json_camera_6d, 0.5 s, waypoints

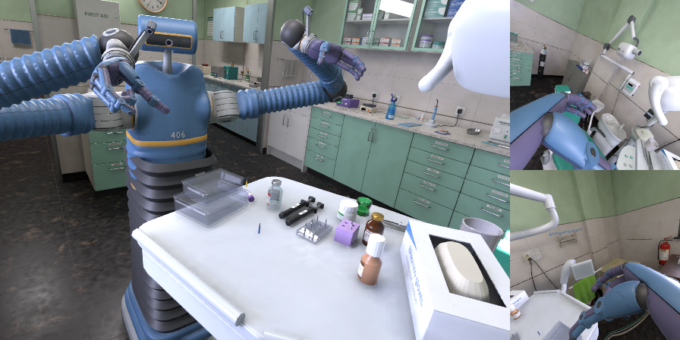R -202 -115 574, 68 71 -18, -44 20 -87, 45, tips 15 -3 143, 15 81 142, 7 34 81, -9 31 71. L 253 -304 908, 13 73 -68, -96 -8 -27, 116, tips 15 27 139, 23 -111 142, 6 -111 142, -11 -112 137. Camera 306, 8 -93 -36
{"right": {"position": [-0.202, -0.115, 0.574], "rotation": [0.584, -0.674, -0.452, -0.444, 0.202, -0.873], "gripper": 0.045, "thumb": [0.015, -0.003, 0.143], "index": [0.015, 0.081, 0.142], "middle": [0.007, 0.034, 0.081], "ring": [-0.009, 0.031, 0.071]}, "left": {"position": [0.253, -0.304, 0.908], "rotation": [0.256, -0.683, -0.684, -0.958, -0.084, -0.274], "gripper": 0.116, "thumb": [0.015, 0.027, 0.139], "index": [0.023, -0.111, 0.142], "middle": [0.006, -0.111, 0.142], "ring": [-0.011, -0.112, 0.137]}}

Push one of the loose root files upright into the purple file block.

{"right": {"position": [-0.104, -0.055, 0.547], "rotation": [0.686, -0.635, -0.355, -0.401, 0.078, -0.913], "gripper": 0.022, "thumb": [0.015, 0.012, 0.144], "index": [0.015, 0.063, 0.142], "middle": [0.006, 0.034, 0.080], "ring": [-0.009, 0.031, 0.070]}, "left": {"position": [0.254, -0.304, 0.909], "rotation": [0.255, -0.685, -0.683, -0.958, -0.084, -0.273], "gripper": 0.116, "thumb": [0.015, 0.027, 0.139], "index": [0.023, -0.111, 0.142], "middle": [0.006, -0.111, 0.142], "ring": [-0.011, -0.112, 0.137]}}
